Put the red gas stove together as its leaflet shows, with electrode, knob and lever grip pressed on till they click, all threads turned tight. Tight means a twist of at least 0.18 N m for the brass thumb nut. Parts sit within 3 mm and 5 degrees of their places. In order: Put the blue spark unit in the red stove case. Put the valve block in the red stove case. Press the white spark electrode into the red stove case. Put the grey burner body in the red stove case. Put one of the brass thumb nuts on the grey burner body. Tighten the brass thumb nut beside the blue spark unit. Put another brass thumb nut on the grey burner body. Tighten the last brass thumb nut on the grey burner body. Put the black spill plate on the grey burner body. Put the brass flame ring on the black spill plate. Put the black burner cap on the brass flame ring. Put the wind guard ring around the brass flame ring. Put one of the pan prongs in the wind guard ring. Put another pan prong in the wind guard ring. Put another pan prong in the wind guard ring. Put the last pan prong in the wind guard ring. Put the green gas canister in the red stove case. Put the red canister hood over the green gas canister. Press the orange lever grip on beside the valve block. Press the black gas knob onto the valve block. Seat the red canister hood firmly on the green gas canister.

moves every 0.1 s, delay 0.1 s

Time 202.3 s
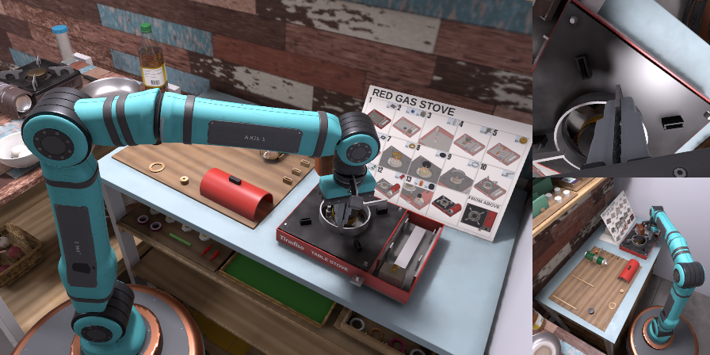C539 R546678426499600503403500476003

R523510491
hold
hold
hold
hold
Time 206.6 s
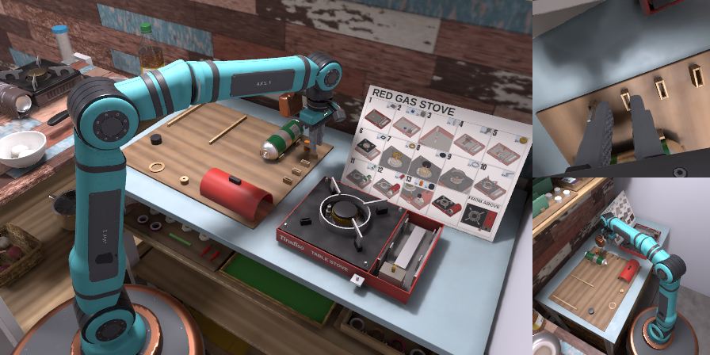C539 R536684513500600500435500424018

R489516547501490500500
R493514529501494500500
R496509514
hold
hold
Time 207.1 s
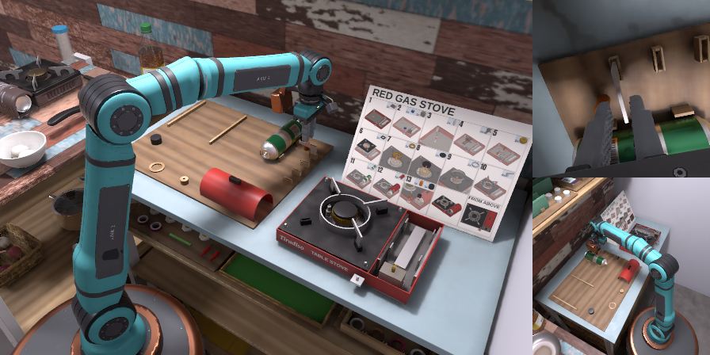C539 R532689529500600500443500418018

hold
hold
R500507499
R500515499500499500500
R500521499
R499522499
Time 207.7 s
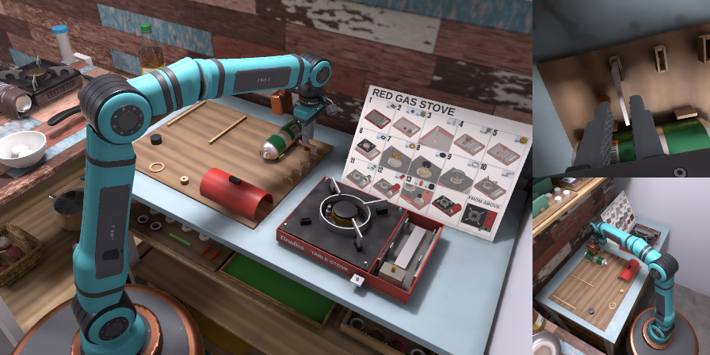C539 R532692529500600500444500417018

R499515499
R499508500
hold
hold
hold
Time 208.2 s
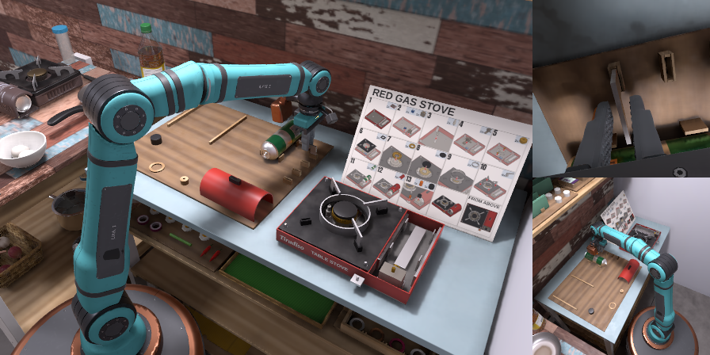C539 R532698529500600500444500417018

hold
R499499499500500500482
hold
hold
hold
hold
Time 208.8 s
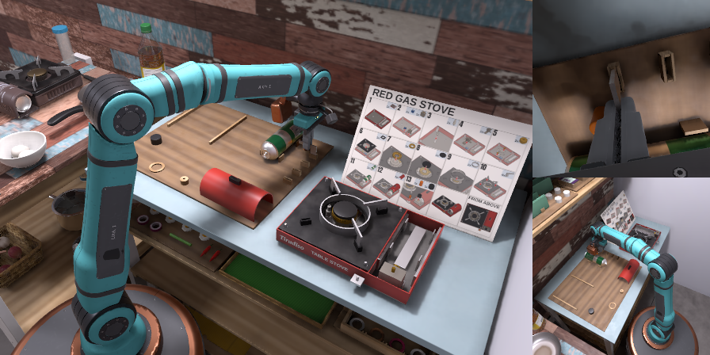C539 R532698529500600500444500417002

hold
R499493500
R499483500
R499473494500505500500
R498466484500513499500
R498468469500524499500
R498476456500534499500
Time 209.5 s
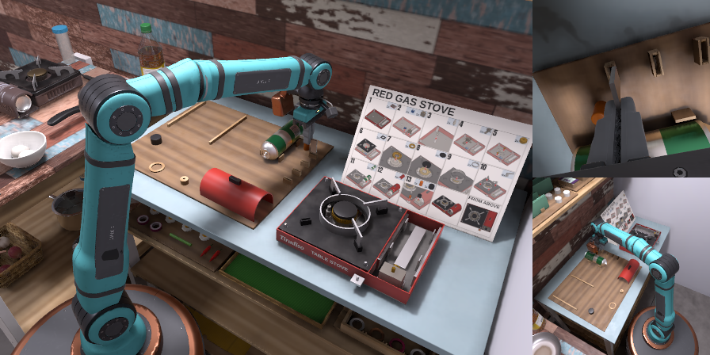C539 R532690526500600500438500422002

R498484446500542499500
R498489441500546500500
R498491439501547500500
R497491439501547499500
R497492439500547499500
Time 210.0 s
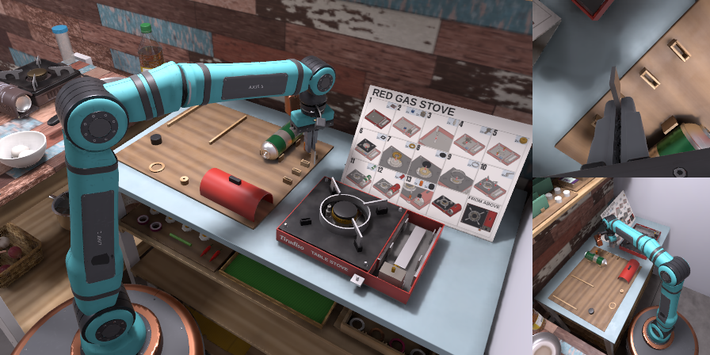C539 R532685505500600501405501469002

R497491439500547499500
R498492439500548500500
R498491439500548499500
R497492439500548499500
R497491439501547499500
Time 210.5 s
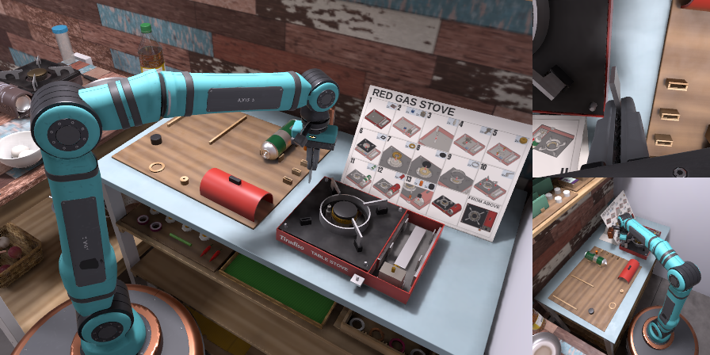C539 R532682480501600501406501534002

R497491439501547499500
R497492440501547500500
R497491440501547500500
R497492442500546500500
R497496448500541500500
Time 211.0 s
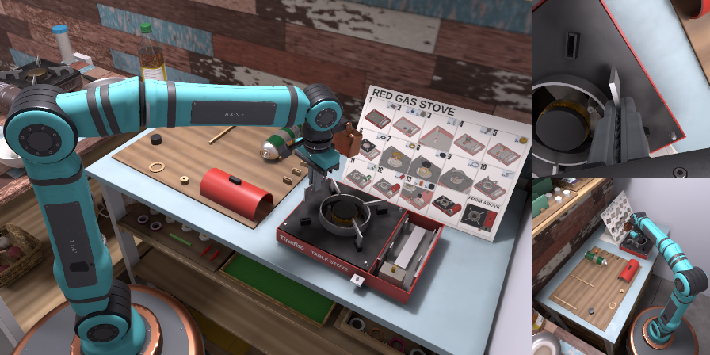C539 R531679456502600502446500584002

R497503460500532500500
R498506473500521500500
R499505486
hold
hold
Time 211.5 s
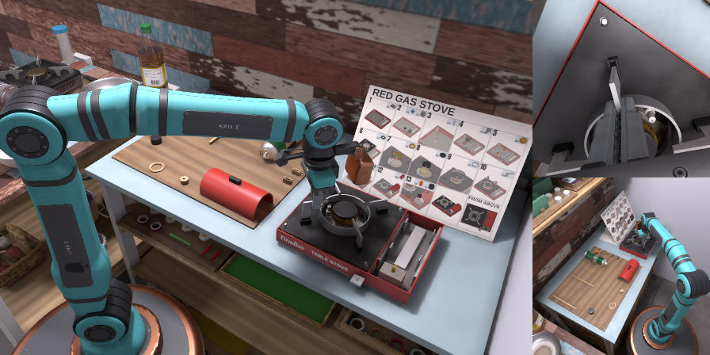C539 R531680443503600501480499598002

hold
R499503499500501499500
R499508499
R499511499
R499512500
R498511500
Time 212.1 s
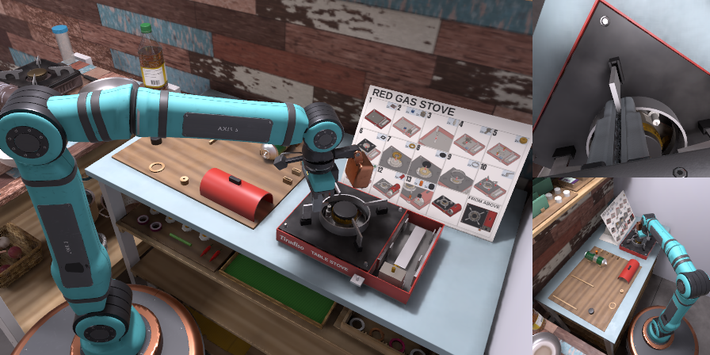C539 R531683443503600501481500598002

R499511500
R499508500
hold
hold
hold
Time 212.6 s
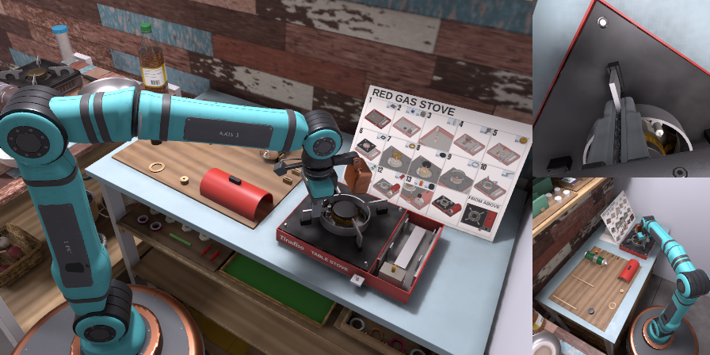C539 R531687443503600501481500598002

R499500500499500500510
R499500500499500500508
hold
hold
hold
hold
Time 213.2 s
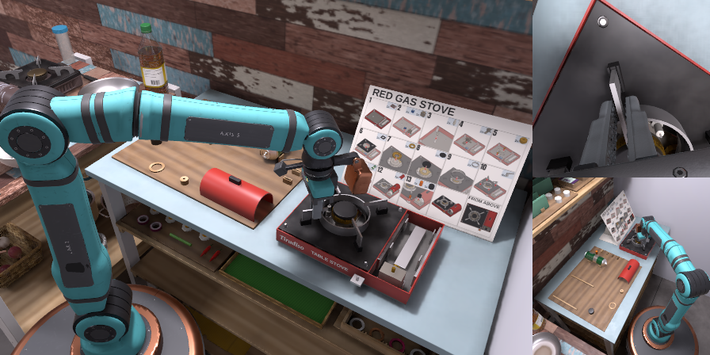C539 R531687443503600500481500598010

R499493500
R498484500
R497475506500499500500
R495470517500496500500
R493474535500492500500
R489484555500487500500
